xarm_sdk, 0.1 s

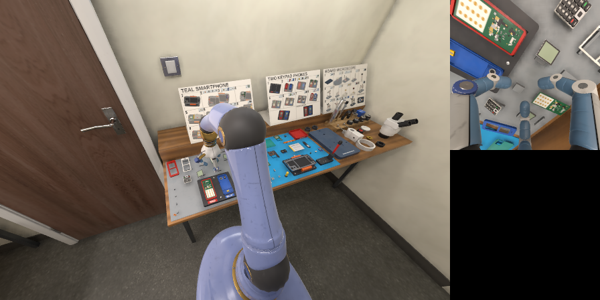R 520 22 53, -2 0 -100, 100 9 -2, 47, tips 0 -33 136, 27 16 135, -27 16 135. Base. Camera 18 124 648, 68 -23 -69, -32 -95 0
arm.set_servo_cartesian([520.1, 21.8, 53.5, -178.9, 0.1, 94.9])
arm.set_gripper_position(283)
arm.move_thumb(0.0, -32.5, 136.0)
arm.move_index(26.9, 15.8, 135.2)
arm.move_middle(-27.1, 15.5, 135.4)
base.move(0.0, 0.0, 0.0)

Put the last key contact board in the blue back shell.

arm.set_servo_cartesian([567.9, 4.4, 50.5, -179.4, 0.3, 95.7])
arm.set_gripper_position(317)
arm.move_thumb(0.0, -34.2, 135.7)
arm.move_index(29.7, 17.2, 135.5)
arm.move_middle(-29.8, 16.9, 135.6)
